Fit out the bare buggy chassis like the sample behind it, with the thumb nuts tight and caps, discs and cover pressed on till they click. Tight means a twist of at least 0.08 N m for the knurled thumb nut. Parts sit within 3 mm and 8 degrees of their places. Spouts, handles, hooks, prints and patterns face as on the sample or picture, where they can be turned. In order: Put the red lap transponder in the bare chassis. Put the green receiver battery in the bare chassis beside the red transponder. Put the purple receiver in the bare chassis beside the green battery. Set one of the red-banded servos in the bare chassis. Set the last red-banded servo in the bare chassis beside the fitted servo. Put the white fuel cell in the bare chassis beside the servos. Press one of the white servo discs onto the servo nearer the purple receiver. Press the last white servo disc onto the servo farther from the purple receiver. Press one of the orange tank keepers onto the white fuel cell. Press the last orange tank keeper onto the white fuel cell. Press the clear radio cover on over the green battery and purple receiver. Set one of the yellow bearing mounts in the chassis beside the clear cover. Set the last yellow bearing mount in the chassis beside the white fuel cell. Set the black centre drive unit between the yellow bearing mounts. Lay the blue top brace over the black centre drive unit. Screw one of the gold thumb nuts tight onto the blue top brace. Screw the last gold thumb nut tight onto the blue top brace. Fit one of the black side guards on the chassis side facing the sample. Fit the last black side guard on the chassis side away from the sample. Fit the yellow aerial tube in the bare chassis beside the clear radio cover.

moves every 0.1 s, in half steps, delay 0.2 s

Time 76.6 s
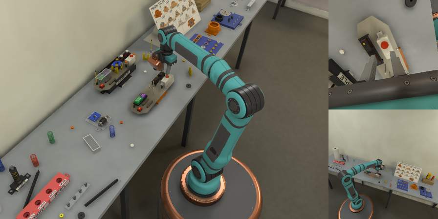C547 R516789595500600500563500422031

R475510523500598500500
R475512523500598500500
R477512524502598500500
R477512523502598500500
R476512522502598500500
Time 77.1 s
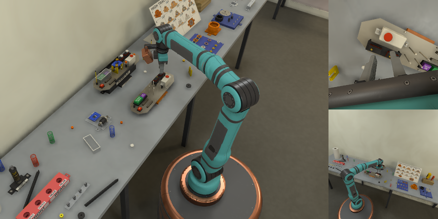C547 R511792600500600499497499400031

R475512523500598500500
R477512522501598502500
R476512523501598502500
R477512523500598500500
R477512525500598500500
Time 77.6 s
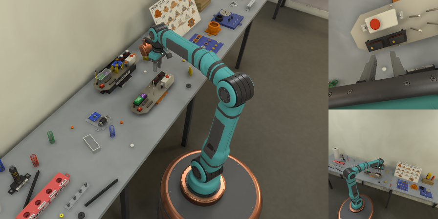C547 R506795606500600500433500426031

R475512524500598500500
R476512524500598500500
R475510523503598499500
R475512522502598498500
R475512523500598500500
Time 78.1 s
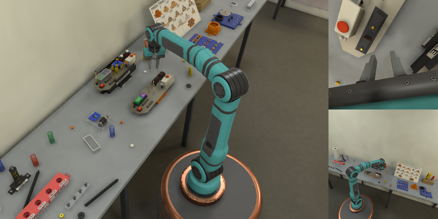C547 R500798612500600500400500495031

R476510522500598500500
R477510524500598500500
R477512522500598500500
R476512523500598500500
R477512523500596500500
